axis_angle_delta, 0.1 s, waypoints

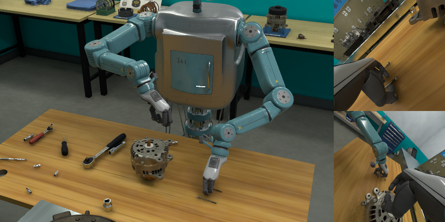R 515 12 200, 0 1 -100, 42 91 1, 5, tips 18 33 106, 18 62 108, 6 44 74. L 571 225 -4, 0 0 -100, -100 0 0, 11, tips 17 -29 106, 17 -68 107, 7 -43 74. Base. Camera 1671 512 958, -81 -33 -48, -38 93 -1

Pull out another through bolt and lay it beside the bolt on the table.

right gripper: 0.5; thumb: 0.0 -0.2 0.0; index: 0.0 0.0 0.0; middle: 0.0 0.0 0.0
left position: 0.0 0.0 0.4; rotation: -0.93 -0.22 -0.28 0.3; gripper: 0.0; thumb: 0.1 -1.0 -0.4; index: 0.2 1.0 -0.4; middle: 0.0 0.0 -0.3
base: 0.0 0.0 0.0
